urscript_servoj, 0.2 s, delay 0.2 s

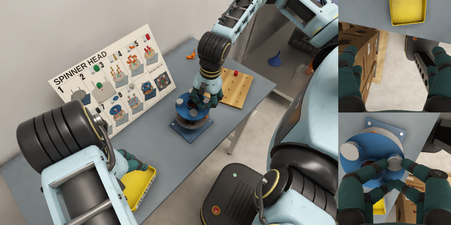R joints 109 23 -101 114 105 -75 -97, 354 3 162, -1 8 -100, -99 -10 0, 16, tips 19 -16 129, 19 17 131, -19 4 126, -19 -5 126. L joints 14 112 8 113 -61 102 -65, 351 389 316, 0 0 -100, 0 -100 0, 112, tips 19 66 131, 19 -66 131, -19 -66 131, -19 66 131. Torso joints 664. Base. Camera 184 406 739, 36 -44 -82, -82 -57 -5
servoj([1.8974, 0.3932, -1.7704, 1.9983, 1.8316, -1.3066, -1.6975]) # right
rq_move(217) # right
set_thumb([0.019, -0.016, 0.129]) # right
set_index([0.019, 0.017, 0.131]) # right
set_middle([-0.019, 0.004, 0.126]) # right
set_ring([-0.019, -0.005, 0.126]) # right
servoj([0.2517, 1.9570, 0.1386, 1.9691, -1.0582, 1.7727, -1.1423]) # left
rq_move(0) # left
set_thumb([0.019, 0.066, 0.131]) # left
set_index([0.019, -0.066, 0.131]) # left
set_middle([-0.019, -0.066, 0.131]) # left
set_ring([-0.019, 0.066, 0.131]) # left
set_torso([0.664])
set_base([0.000, 0.000, 0.0000])

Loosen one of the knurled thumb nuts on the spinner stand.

servoj([1.8358, 0.4008, -1.7110, 1.9916, 1.8482, -1.3872, -2.4374]) # right
rq_move(251) # right
set_thumb([0.019, 0.020, 0.106]) # right
set_index([0.019, -0.033, 0.085]) # right
set_middle([-0.019, -0.032, 0.091]) # right
set_ring([-0.019, 0.031, 0.092]) # right
set_base([0.000, 0.000, 0.0002])
